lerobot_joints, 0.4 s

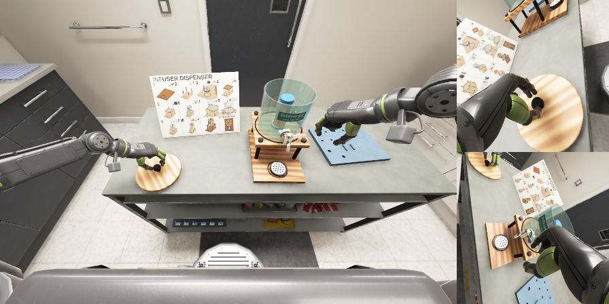R joints 85 83 -69 124 92 -66 -5, 412 -294 278, 13 -12 -98, 71 71 0, 22, tips 15 22 124, 15 72 126, 7 44 74, -10 40 66, -22 39 60. L joints 75 71 -98 96 109 -38 -44, 456 311 58, -1 0 -100, -58 82 0, 30, tips 16 -27 123, 23 -72 125, 6 -72 124, -10 -40 65, -21 -39 59. Torso joints 461. Base. Head 0 52. Camera 97 0 603, 62 0 -78, 0 -100 0
{"right_j1.pos": 84.6, "right_j2.pos": 82.8, "right_j3.pos": -68.6, "right_j4.pos": 124.1, "right_j5.pos": 91.8, "right_j6.pos": -65.8, "right_j7.pos": -5.5, "right_grip.pos": 22, "right_thumb_x.pos": 15.2, "right_thumb_y.pos": 21.6, "right_thumb_z.pos": 124.4, "right_index_x.pos": 15.1, "right_index_y.pos": 72.4, "right_index_z.pos": 125.6, "right_middle_x.pos": 6.6, "right_middle_y.pos": 43.8, "right_middle_z.pos": 74.4, "right_ring_x.pos": -10.0, "right_ring_y.pos": 40.4, "right_ring_z.pos": 65.5, "right_little_x.pos": -21.7, "right_little_y.pos": 38.7, "right_little_z.pos": 59.8, "left_j1.pos": 75.0, "left_j2.pos": 70.8, "left_j3.pos": -98.1, "left_j4.pos": 96.4, "left_j5.pos": 109.1, "left_j6.pos": -38.1, "left_j7.pos": -44.2, "left_grip.pos": 32, "left_thumb_x.pos": 15.9, "left_thumb_y.pos": -27.1, "left_thumb_z.pos": 123.0, "left_index_x.pos": 23.3, "left_index_y.pos": -72.5, "left_index_z.pos": 124.9, "left_middle_x.pos": 6.2, "left_middle_y.pos": -72.4, "left_middle_z.pos": 124.3, "left_ring_x.pos": -10.0, "left_ring_y.pos": -40.1, "left_ring_z.pos": 65.0, "left_little_x.pos": -21.1, "left_little_y.pos": -39.3, "left_little_z.pos": 58.6, "t1.pos": 460.8, "forward.pos": 0.0, "left.pos": 0.0, "turn_left.pos": 0.0, "pan.pos": 0.0, "tilt.pos": 51.5}

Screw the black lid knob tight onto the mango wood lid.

{"right_j1.pos": 84.6, "right_j2.pos": 82.7, "right_j3.pos": -68.6, "right_j4.pos": 124.0, "right_j5.pos": 91.8, "right_j6.pos": -65.8, "right_j7.pos": -5.5, "right_grip.pos": 23, "right_thumb_x.pos": 15.4, "right_thumb_y.pos": 21.6, "right_thumb_z.pos": 124.4, "right_index_x.pos": 15.1, "right_index_y.pos": 72.3, "right_index_z.pos": 125.5, "right_middle_x.pos": 6.6, "right_middle_y.pos": 43.9, "right_middle_z.pos": 74.6, "right_ring_x.pos": -10.1, "right_ring_y.pos": 40.3, "right_ring_z.pos": 65.1, "right_little_x.pos": -21.4, "right_little_y.pos": 38.7, "right_little_z.pos": 59.9, "left_j1.pos": 73.5, "left_j2.pos": 70.4, "left_j3.pos": -98.2, "left_j4.pos": 95.7, "left_j5.pos": 109.4, "left_j6.pos": -36.8, "left_j7.pos": -45.4, "left_grip.pos": 44, "left_thumb_x.pos": 14.6, "left_thumb_y.pos": -16.3, "left_thumb_z.pos": 124.7, "left_index_x.pos": 24.3, "left_index_y.pos": -74.9, "left_index_z.pos": 125.5, "left_middle_x.pos": 6.2, "left_middle_y.pos": -74.4, "left_middle_z.pos": 125.3, "left_ring_x.pos": -10.0, "left_ring_y.pos": -40.1, "left_ring_z.pos": 66.0, "left_little_x.pos": -21.1, "left_little_y.pos": -39.3, "left_little_z.pos": 59.6, "t1.pos": 460.8, "forward.pos": 0.0, "left.pos": 0.0, "turn_left.pos": 0.0, "pan.pos": 0.0, "tilt.pos": 51.5}
